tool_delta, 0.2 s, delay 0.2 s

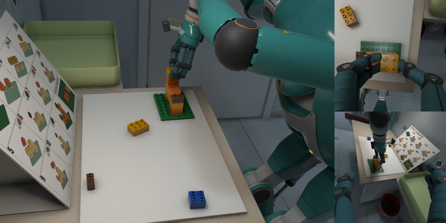R 115 283 1118, -35 38 -85, -89 -42 18, 126, tips 0 -75 146, 12 74 147, -12 74 147. L 48 476 874, -30 95 -10, -21 3 98, 25, tips 0 20 144, 12 -22 146, -12 -22 146. Base. Camera 586, 4 58 82, 100 -6 0

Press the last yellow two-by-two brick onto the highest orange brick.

R499501500 L500500499500499500506t500504500i500496500m500498500 B500500500
